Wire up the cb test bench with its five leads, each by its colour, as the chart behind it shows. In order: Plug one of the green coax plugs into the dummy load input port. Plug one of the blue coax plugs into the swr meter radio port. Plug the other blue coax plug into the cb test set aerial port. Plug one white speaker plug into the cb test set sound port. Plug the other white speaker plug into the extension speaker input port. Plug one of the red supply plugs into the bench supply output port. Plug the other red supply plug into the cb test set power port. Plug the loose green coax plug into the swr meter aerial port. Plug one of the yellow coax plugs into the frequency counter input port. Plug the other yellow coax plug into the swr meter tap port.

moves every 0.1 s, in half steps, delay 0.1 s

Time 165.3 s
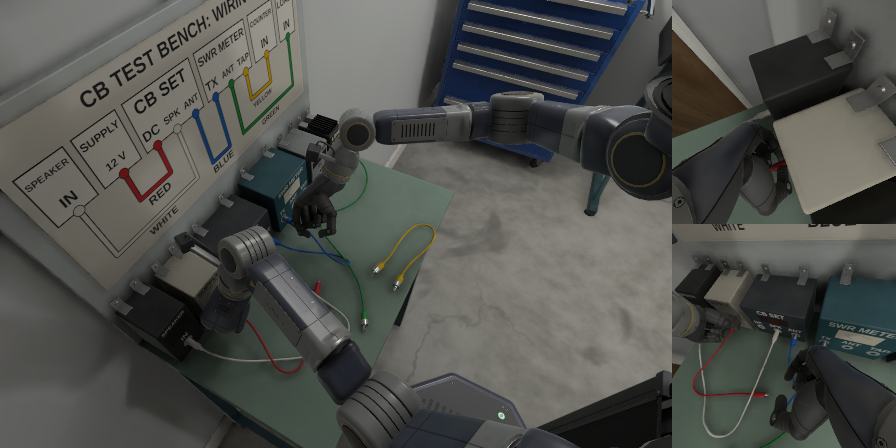C553 R492660364510570429418547534012t518528606i517566608m507544574r490540566l479539560e586613401 L446676335486586550541459582000t515463605i519444608m507455562r490457556l478458551e518634276

L503496492
hold
L500496496
L497496499
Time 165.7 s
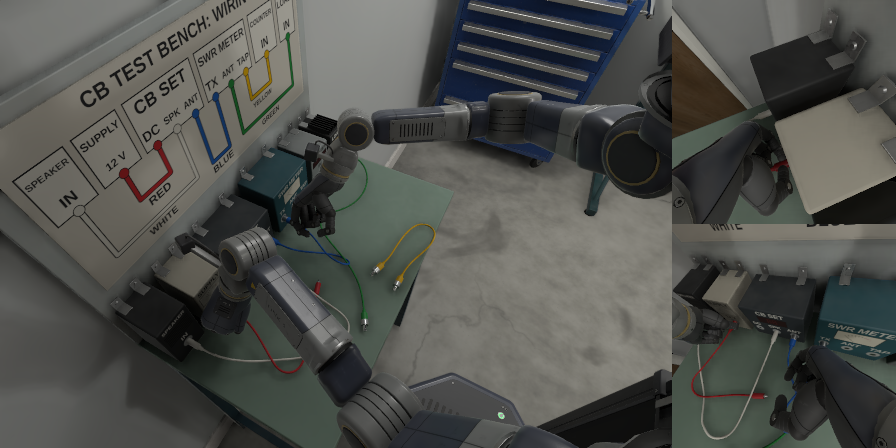C553 R491661364510569429419547534012t518528606i517566608m507544574r490540566l479539560e587613402 L446676334486585550541459582000t515463606i519444608m507455562r490457556l478458551e519635275

L496494501
L494494502
L491494504
L489496506
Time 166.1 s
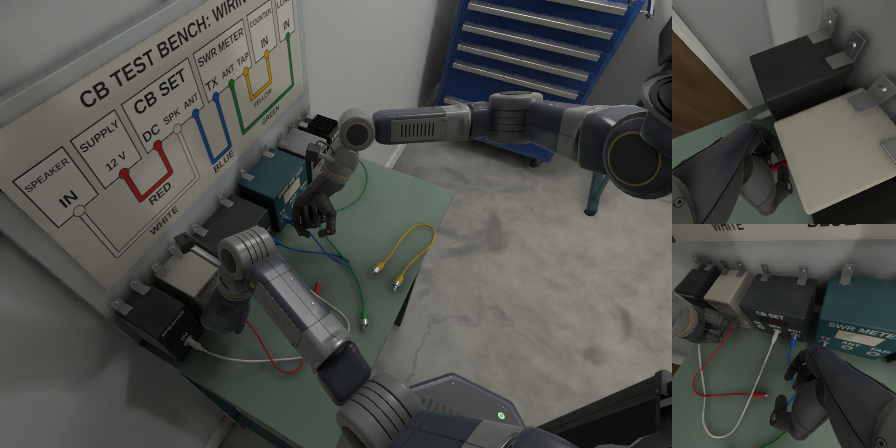C553 R492660364510570429418547534012t518528606i517566608m507544574r490540566l479539560e587613402 L446676334486586550541460582000t515463606i519444608m507455562r490457556l478458551e518635275

L488496507
L488494507
L489492504
hold
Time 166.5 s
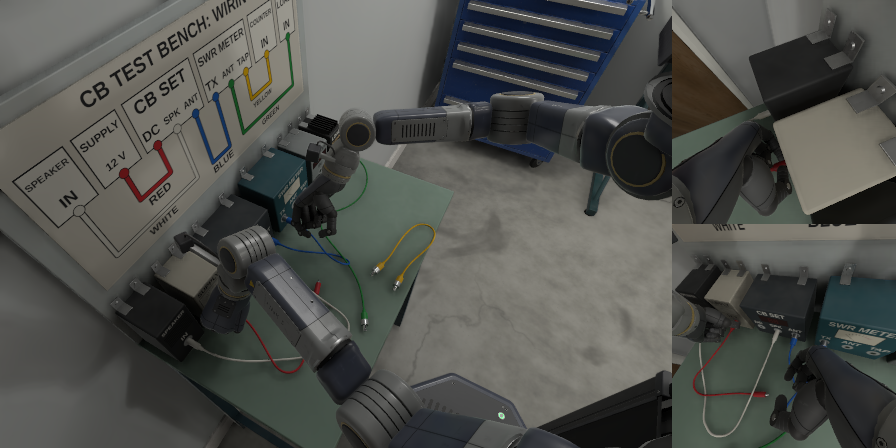C553 R492660364510570429418547534012t518528606i517566608m507544574r490540566l479539560e586613401 L446676335486586549541460582000t514463605i519444608m507455562r490457556l478458551e518634276

hold
hold
L492494501
L497496497
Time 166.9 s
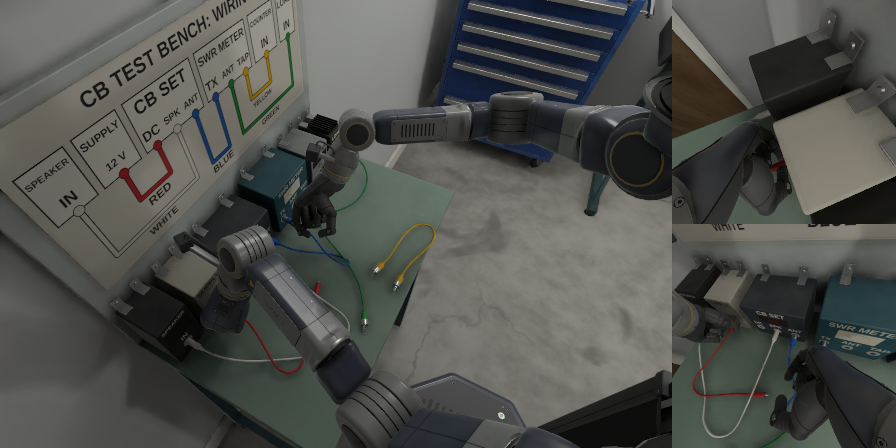C553 R492660364510570429418547534012t518528606i517566608m507544574r490540566l479539560e586613402 L446676335486586549541460582000t514463606i519444608m507455562r490457556l478458551e518634276

L500496496
L503496492
L503496492
hold
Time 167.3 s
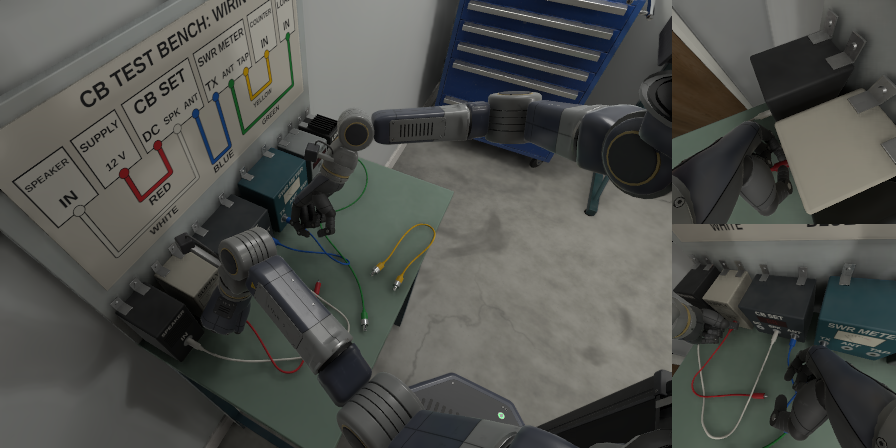C553 R491661364510569429419547534012t518528606i517566608m507544574r490540566l479539560e587613402 L446676334486585550541459582000t515463606i519444608m507455562r490457556l478458551e519635275

hold
L497498499
L490500502
L488500502
Lt504482488i504518487
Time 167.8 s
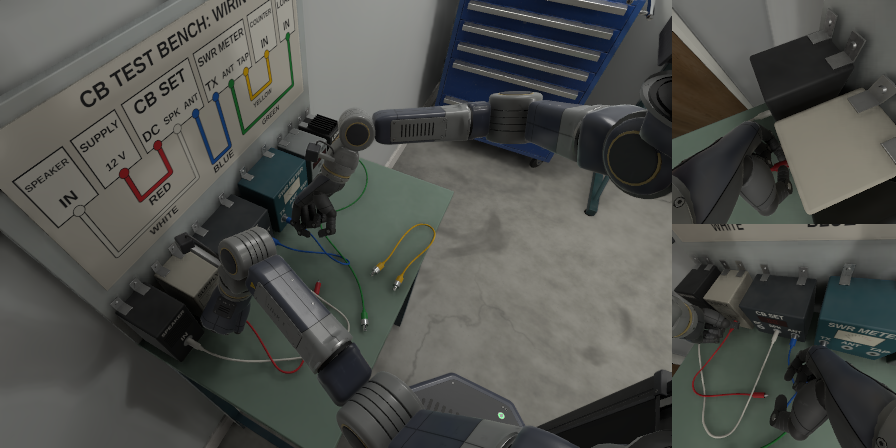C553 R492660364510570429418547534012t518528606i517566608m507544574r490540566l479539560e587613402 L446676334486586550541460582000t515463606i519444608m507455562r490457556l478458551e518635275

L496500500t501494497i501507497
L500500496t500501500i500499500
Lt501502500i500498500
Lt501503500i500496500
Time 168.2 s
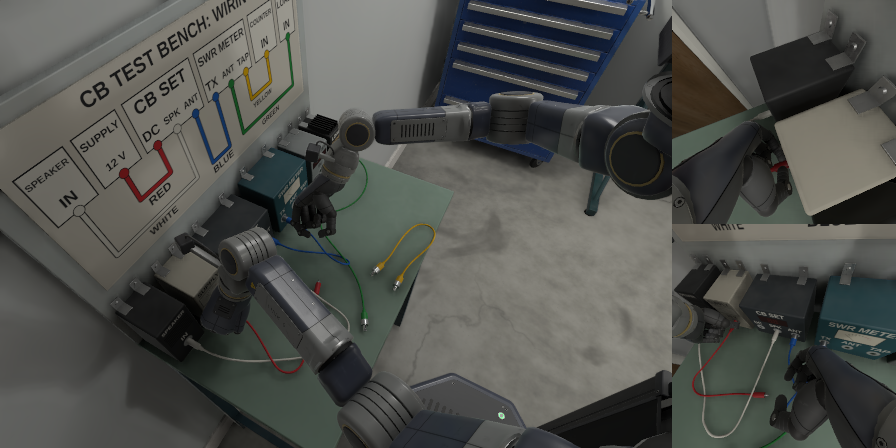C553 R492661364510569429419547534012t518528606i517566608m507544574r490540566l479539560e586613401 L446676334485585550541459582000t514464606i518444608m507455562r490457556l478458551e519635275

Lt501504501i500496500
L502498495t501507502i499493500m500501505r500502503l500502502
L505486490t502505500i499495499m500502507r500502506l500501503
L504472483t502501500m500501508r500501504l501502506
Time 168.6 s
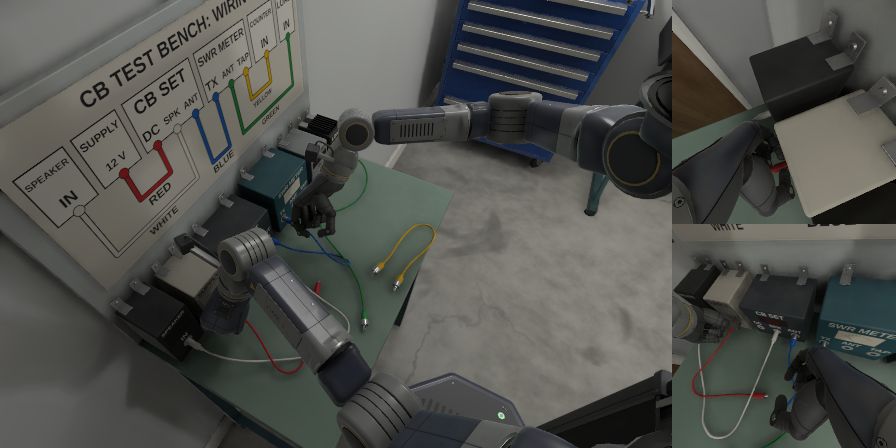C553 R491661364510569429419547534012t518528606i517566608m507544574r490540566l479539560e587613402 L446676334485585550541459582007t515469607i518439608m507455563r490458557l478458551e519635275

L512466481500502504500m499500506r500501503l500501503
L523468481495504510500m499500505r500500502l501502504
L536472482492510518500i500501500l500501503
L546474480491514523500m500500502r500500502
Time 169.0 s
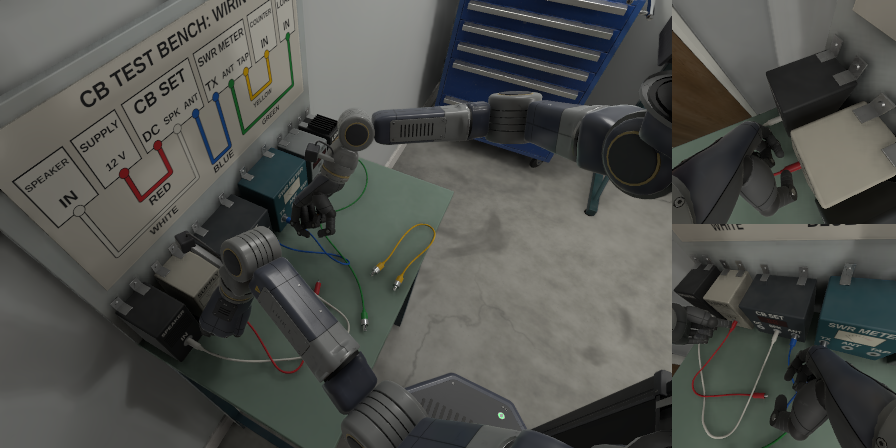C553 R491661364510570429419547534012t518528606i517566608m507544574r490540566l479539560e587613402 L448670331483586549544462581010t517470607i518435608m506456572r490459562l478460556e521638272

L552474478490514525500r500500502l500500502
L552474480490512523500r500500502
L541480484490510519500r500500502
L528486489494508513500
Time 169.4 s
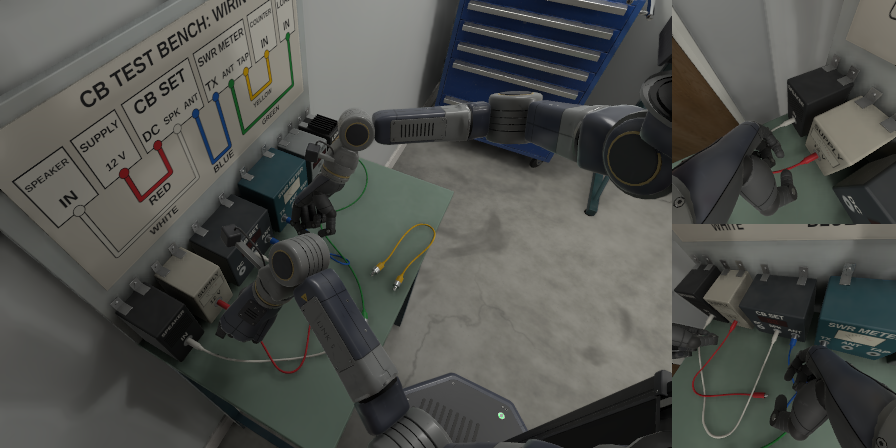C553 R492661364510569429419547534012t518528606i517566608m507544574r490540566l479539560e587613402 L459664326473585545557477579009t517470607i518436608m506457574r490459564l479461559e530644265

L515494494498504507500
L505498496
hold
L501500497500500500500
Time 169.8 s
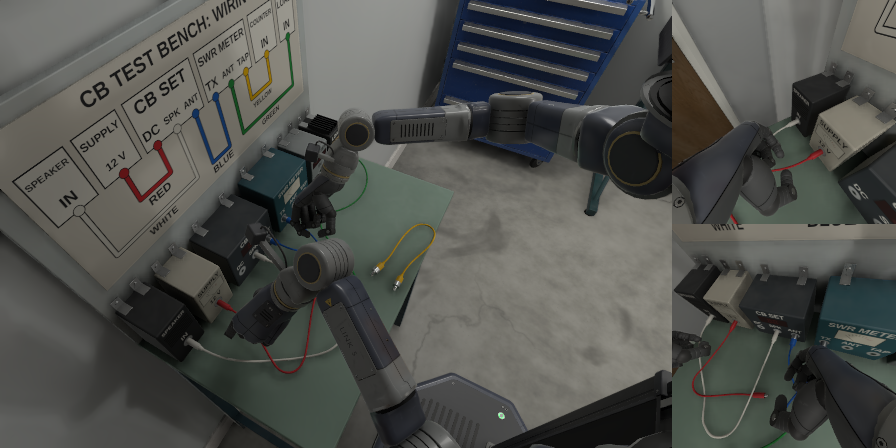C553 R491661364510569429419547534012t518528606i517566608m507544574r490540566l479539560e587613402 L462662325469584543561483577009t517470607i518436608m506457574r490459565l479461559e533646262

L501498497500502500500
L507496497501508504500
L515496499503514507500
L523498498507518512500
L527498498511522517500
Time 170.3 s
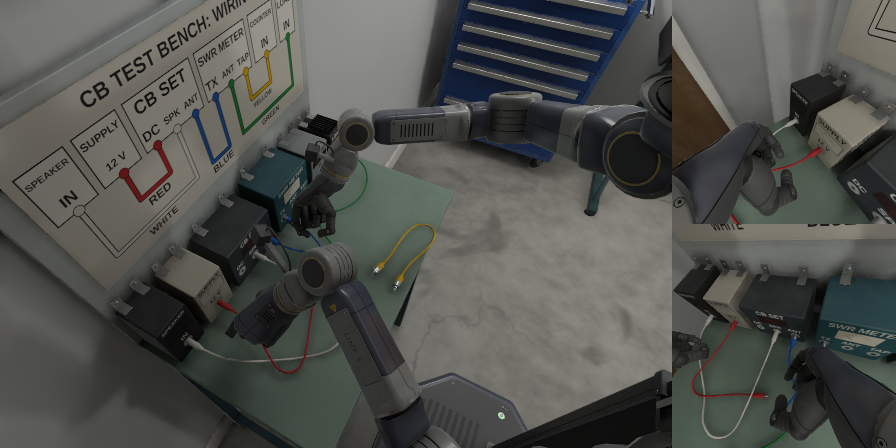C553 R491661364510569429419547534012t518528606i517566608m507544574r490540566l479539560e587613402 L464662325469583546566484573009t517470607i518436608m506457574r490459565l479461559e535647260

L530502499513526518500
L530504499515528518500
L533506498515530516500
L533508498514530514500
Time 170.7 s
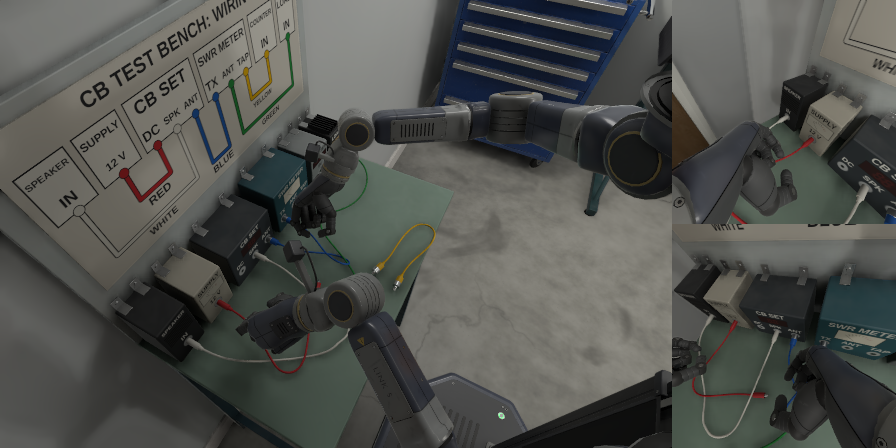C553 R492661364510570429419547534012t518528606i517566608m507544574r490540566l479539560e587613402 L470662326469575559580488558009t517470607i518436608m506457574r490459565l479461559e546650249

L536510499508532510500
L536512499501534508500
L534514500493534505500
L532514499488534502500
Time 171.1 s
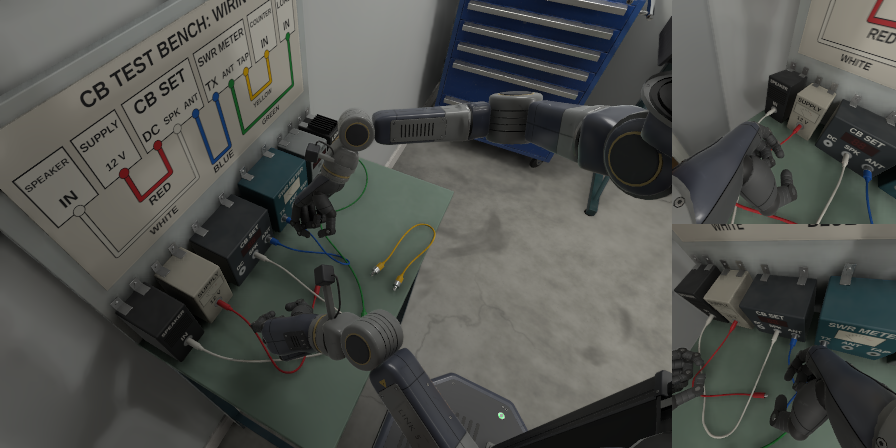C553 R492661364510570429419547534012t518528606i517566608m507544574r490540566l479539560e587613402 L478664327479569569593492536009t517470607i518436608m506457574r490459565l479461559e558651240

L530514499483532500500
L528516500479528502500
L526516501477528502500
L526518501475526503500
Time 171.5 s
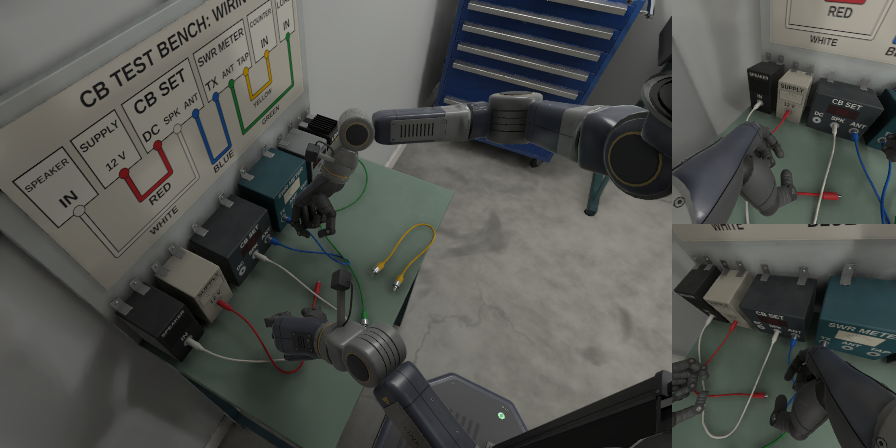C553 R491661364510570429419547534012t518528606i517566608m507544574r490540566l479539560e586613402 L485668327494577563599496514009t517470607i518436608m506457574r490459565l479461559e561650238

L525520499475526503500
L525524499478524504500
L519522499486520503500
L515518499493514503500
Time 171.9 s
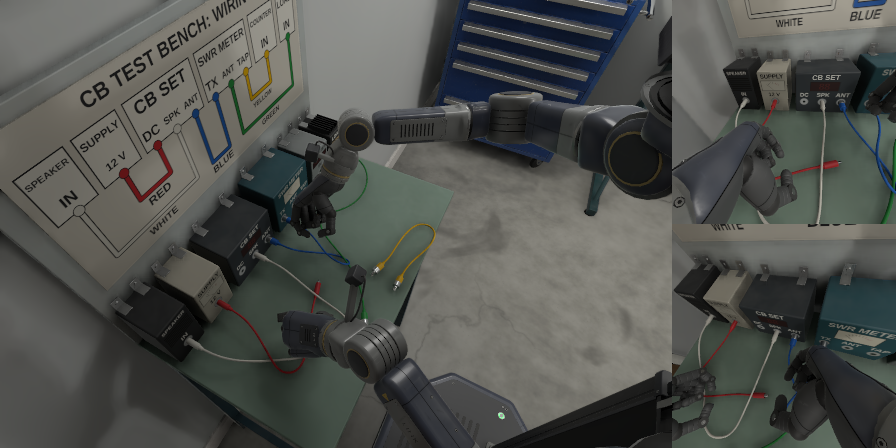C553 R491661364510570429419547534012t518528606i517566608m507544574r490540566l479539560e586613402 L489672327502586551600499497009t517470607i518436608m506457574r490459565l479461559e561650238

L508510499496508501500
hold
hold
L501498497
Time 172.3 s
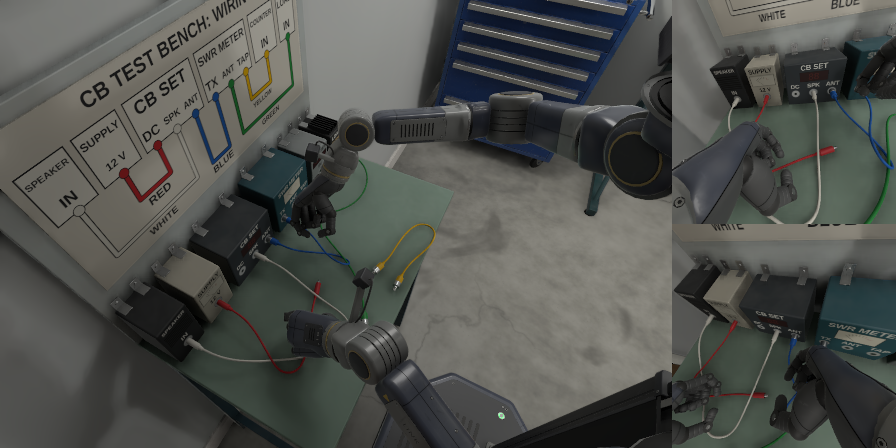C553 R492661364510570429419547534012t518528606i517566608m507544574r490540566l479539560e586613402 L492676327505589545599500488009t517470607i518436608m506457574r490459565l479461559e561650238

L500500500
L495512508
L489524517
L489530517
L490528514
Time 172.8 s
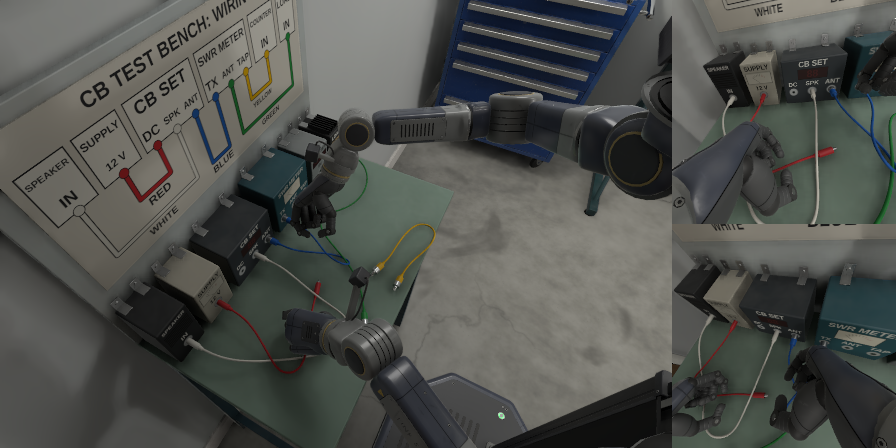C553 R492661364510570429419547534012t518528606i517566608m507544574r490540566l479539560e586613402 L490679329506589545599500488009t517470607i518436608m506457574r490459565l479461559e559651239

L497524508
L499520503
L501512497
hold
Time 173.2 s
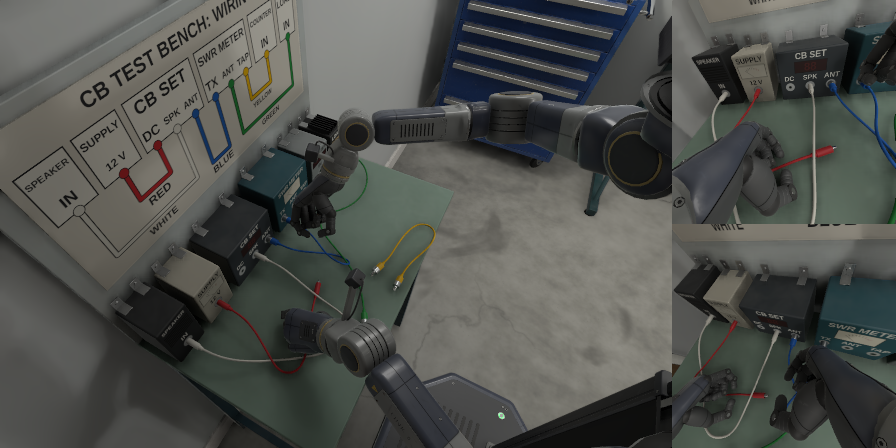C553 R492661364510570429419547534012t518528606i517566608m507544574r490540566l479539560e587613402 L489684331505589546599500488009t518470606i518436608m506457574r490459565l479461559e558651240

hold
Lt499496500i500504500
hold
Li500505500
Lt499497500i500504500
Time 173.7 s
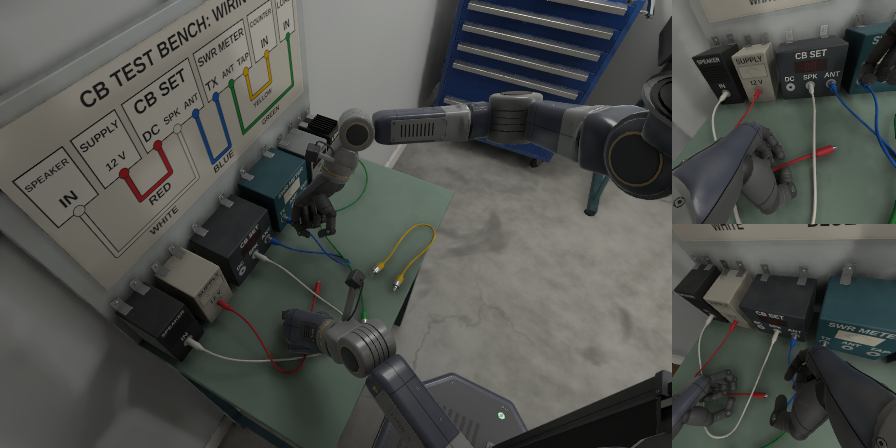C553 R492661364510570429419547534012t518528606i517566608m507544574r490540566l479539560e586613402 L489684331505589546599500488004t518467606i518439607m506457574r490459565l479461559e558651240

Li500504501
Li500504501
Lt500498501i501504501
Lt500498500i501505500
Lt500497501i501505500
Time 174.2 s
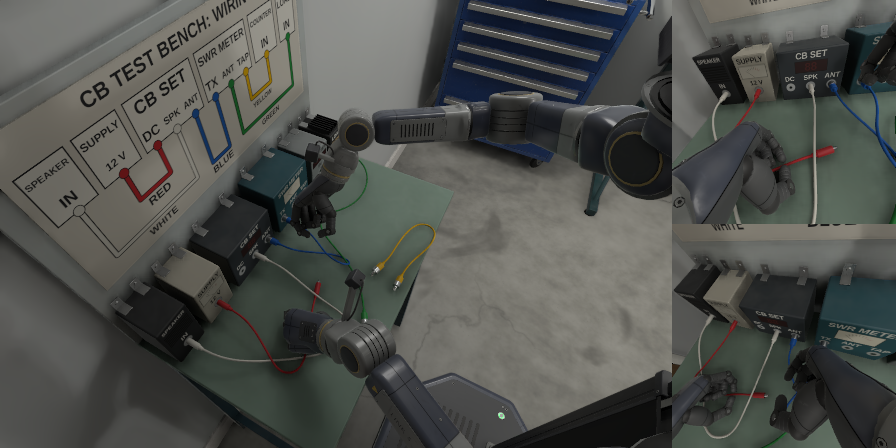C553 R492661364510570429419547534012t518528606i517566608m507544574r490540566l479539560e586613402 L489684331505589546599501488000t518464606i519444608m506457574r490459565l479461559e558651240

hold
Lt499497500i500504499
Lt499496500i500505498
hold
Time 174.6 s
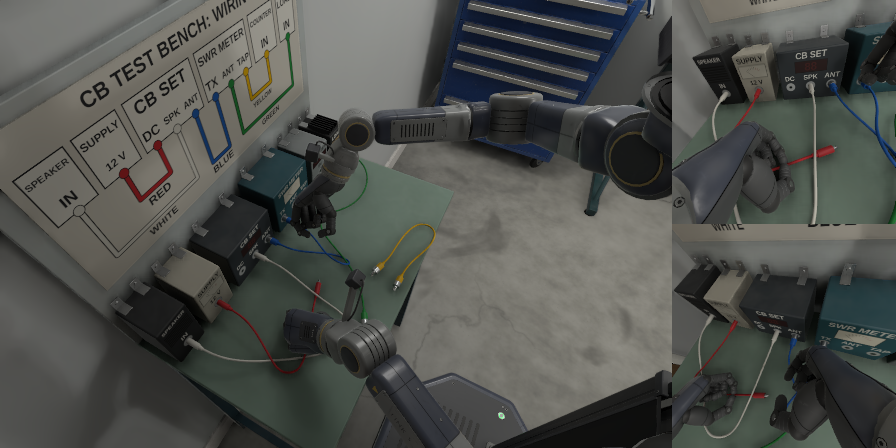C553 R492660364510570429418547534012t518528606i517566608m507544574r490540566l479539560e586613402 L489684331505589546599500488000t518462606i519448608m506456574r490459565l479461559e558651240

L501506497t500496498i501505497
Lt501487492i503513491m500500498r500500498l500499498
Lt503478485i505520483m500500497r500500497l501500497
Lt504476483i506522481m500500497
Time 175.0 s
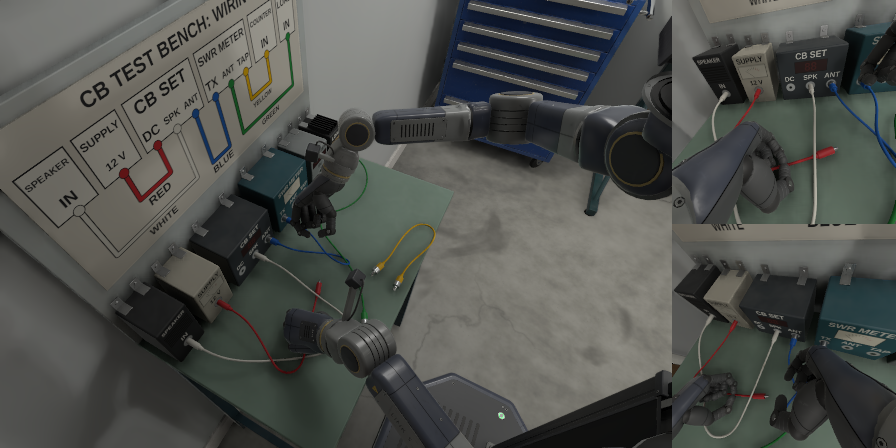C553 R492661364510570429419547534012t518528606i517566608m507544574r490540566l479539560e586613402 L489684331505589546599500488000t518461606i519448608m506456574r490459565l479461559e558651240

Lm500500497r500500497l501499497
Lm500500497r500500497l501500498
Lm500500497l500500498
Lm500500497r500500497l500500498
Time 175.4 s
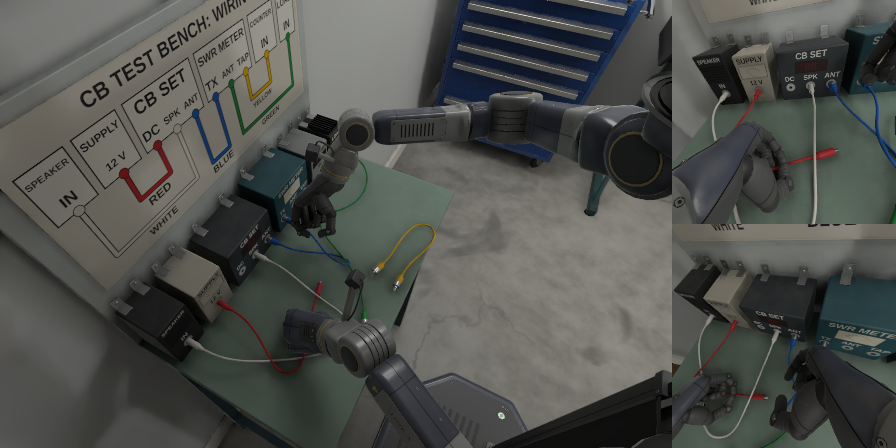C553 R492661364510570429419547534012t518528606i517566608m507544574r490540566l479539560e586613402 L489684331505589546599501488000t518461606i519449608m506456570r490459561l479460555e558651240

Lm500500497l500500498
Lm500500497r500499497l500499498
Lm500500497l500499498
Lm500500497
Lm500499498r499499499l500499499
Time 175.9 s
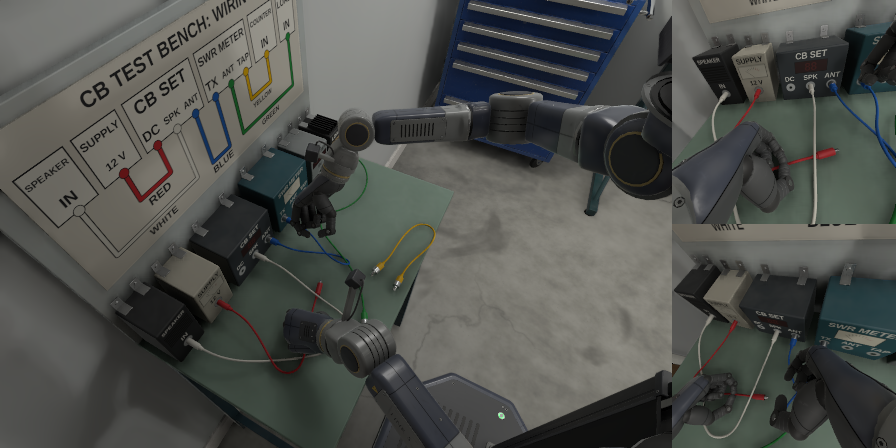C553 R492661364510570429419547534012t518528606i517566608m507544574r490540566l479539560e586613402 L489684331505589546599501488000t518461606i519449608m506456565r491459557l479459552e558651240

Ll500499499
Lm500499499r499499499
Lr500499499
L502504495
L499502481499496498500
L497500463499492498500
L496498450500486500500
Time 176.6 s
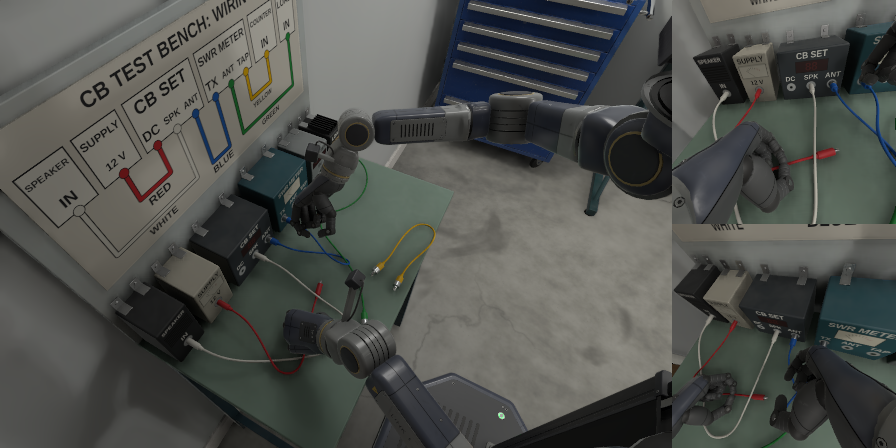C553 R491661364510569429419547534012t518528606i517566608m507544574r490540566l479539560e586613402 L489684330505589546599500489000t518461606i519449608m506455562r490457556l478458551e559651240

L493496447500484500500
L489494455500480500500t503478484i505521482
L488496464500476500500t502482488i504518486m500500499r500499499l500499499
L487498473500476500500t501486491i503515489m500499498r500499498
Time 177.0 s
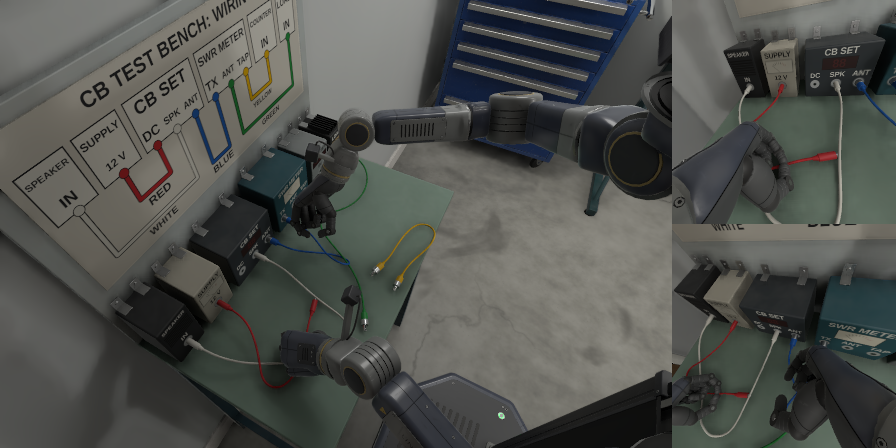C553 R492660364510570429419547534012t518528606i517566608m507544574r490540566l479539560e587613402 L487683320500589546600500501000t518460606i519449608m506455562r490457556l478458551e564650236

L490500478500476500500t501489493i503512492m500499499
L492500484500480500500r499500500
L494500489500486500500m500501501
L497500493500492500500t501493495i502506494m500502503r500500503l500501501
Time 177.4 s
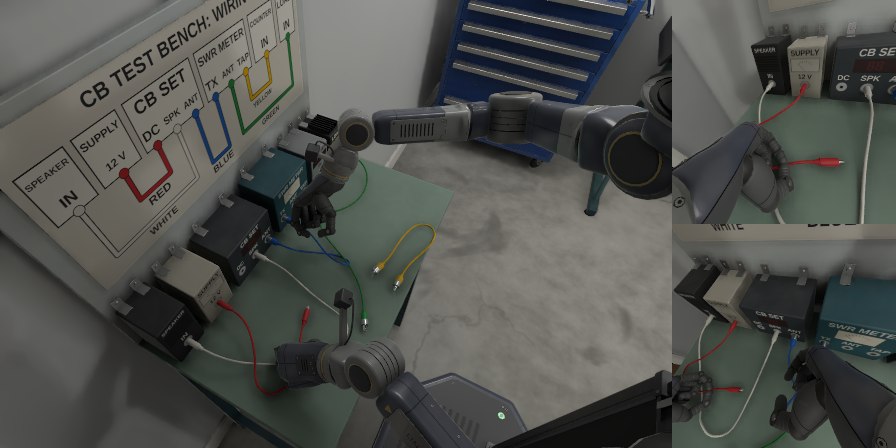C553 R491661364510570429419547534012t518528606i517566608m507544574r490540566l479539560e586613402 L484683315492589545598500518000t518461607i519449609m506454561r490457554l478457550e565650236

Lt500503499i500495498m500502507r500501503l501501504
Lt499509500i498488499m500501511r501504508l501502507
Lt498511501i497487500r500503508l501502505
Li497490501m500500506l500501503
